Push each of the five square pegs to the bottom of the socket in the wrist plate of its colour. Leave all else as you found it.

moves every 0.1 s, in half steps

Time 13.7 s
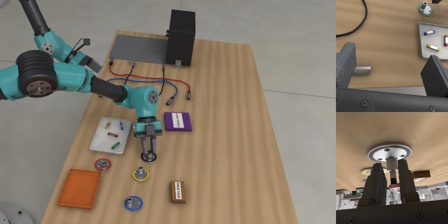C538 R504734479515582445596500527024 L444710558584551481480495402094

R496486507510500503500
R491474513518500504500
R484468523528500507500
R477472533533502510500
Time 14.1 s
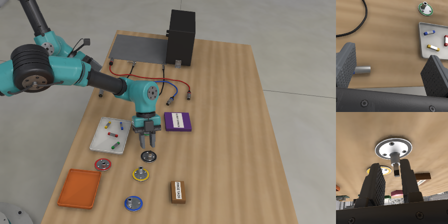C538 R502729483512590459596500527025 L444710559584551481480495402094

R474474539536502509500
R473480540537500511500
R472480540537500511500
R472484540538502510500
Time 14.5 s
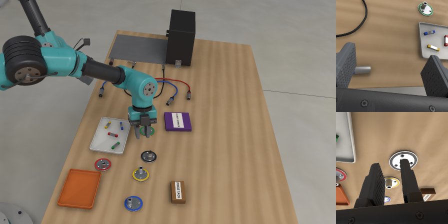C538 R496724491505599484596499526025 L444710559584551481480495402094

R472486540538502510500
R472492540537500511500
R473492538537500511500
R473494538537502511500
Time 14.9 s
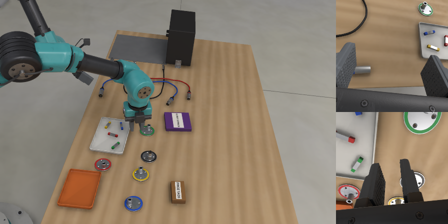C538 R490722500498599512597499526025 L444710559584551481480495402094

R473496538535502510500
R473498538538502510500
R473502536538500510500
R472504535537500511500
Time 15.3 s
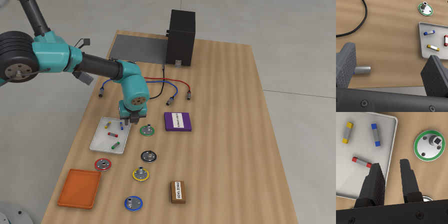C538 R484722508491592538597499525025 L444710559584551481480495402094

R473506536537500511500
R474510534537502511500
R475516532537502511500
R477520529538500510500
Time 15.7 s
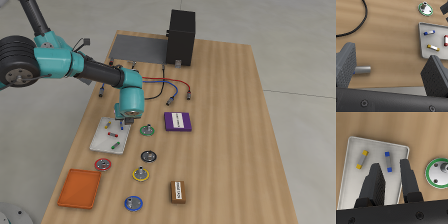C538 R479724516485577562597500524025 L444710559584551481480495402094

R481526520538500510500
R488528512535500510500
R494524504529500510500
R497518501522500506500
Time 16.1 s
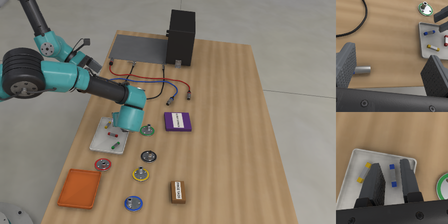C538 R476729518481560578597500524025 L444710559584551481480495402094

R498510499512500503500
hold
hold
hold
hold
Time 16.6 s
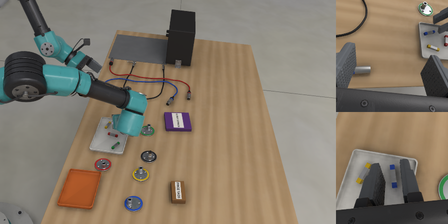C538 R476730518481557580597500524025 L444710559584551481480495402094

R498512499
R496524500500500500493
R496526500
R498520499
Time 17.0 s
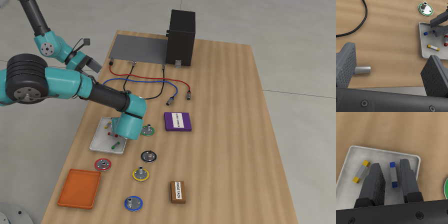C538 R475734518480557580597500524025 L444710559584551481480495402094

R500512500
R500508500
hold
hold
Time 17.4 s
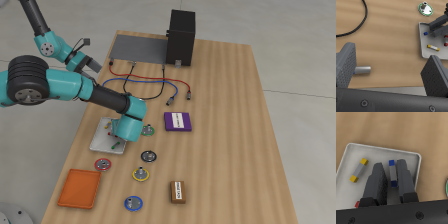C538 R475736518481557580597500524018 L444710559584551481480495402094

R500500500500500500482
hold
hold
hold
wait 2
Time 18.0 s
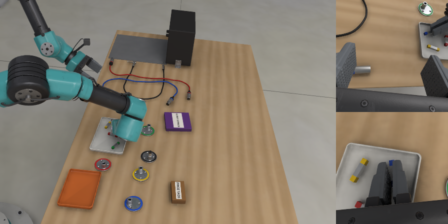C538 R476736518481557580597500524007 L444710559584551481480495402094

R502480496491500500500
R503462488481502497500
R505452471473502496500
R509456455467504495500
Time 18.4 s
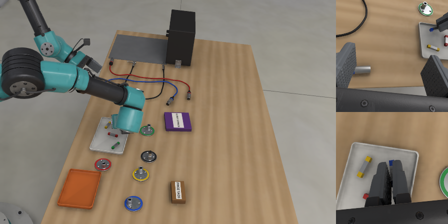C538 R476729515482567572597502523007 L444710559584551481480495402094

R510464443464504496500
R512476435464504496500
R512484430462504495500
R510490429462504495500
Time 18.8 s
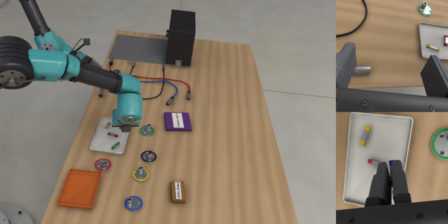C538 R478723501487584552598504519007 L444710559584551481480495402094

R513494428462504495500
R514498427462504495500
R512500426462504495500
R513502424462504495500
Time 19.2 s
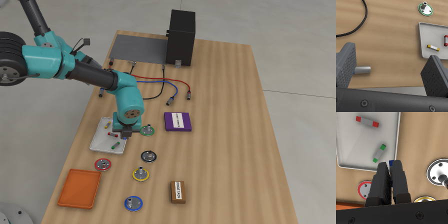C538 R481722485491596528599505514007 L444710559584551481480495402094

R513504424462504495500
R513506424462504495500
R514508422462504495500
R514508422462502495500
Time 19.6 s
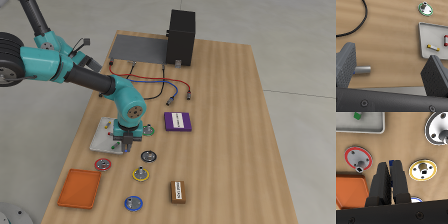C538 R484723469495600501599505510007 L444710559584551481480495402094

R512508421462502495500
R512508421462504495500
R513510419462504495500
R513510419462504495500
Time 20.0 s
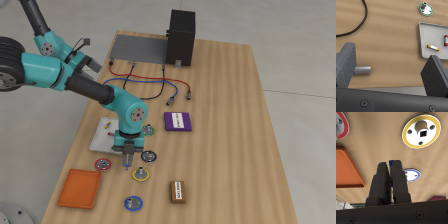C538 R487725452498597474600503506007 L444710559584551481480495402094

R515508420462504495500
R514510422462504495500
R510510429466504497500
R508506437470504497500
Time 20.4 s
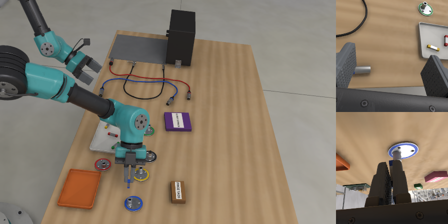C538 R489726436500587450600501502007 L444710559584551481480495402094

R507502454481502497500
R504502473492500498500
R502502487
hold
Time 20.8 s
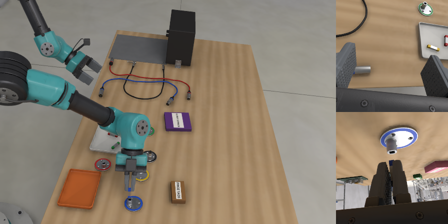C538 R490727429501582443600500501007 L444710558584551481480495402094

hold
hold
R502504501
R502510501500502500500
R502512501
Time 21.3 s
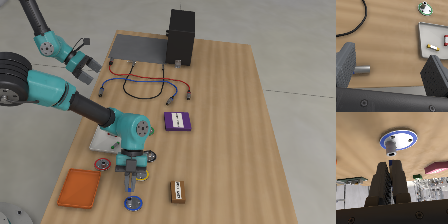C538 R491728429500582443600500500007 L444710559584551481480495402094

R502512501500502500500
R502512501
R500512500
R500510500
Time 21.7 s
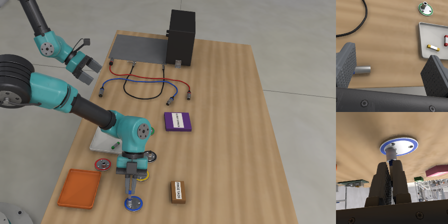C538 R491730429500582443600500500007 L444710559584551481480495402094

R500510500
R500512500
R500512500
R500514500
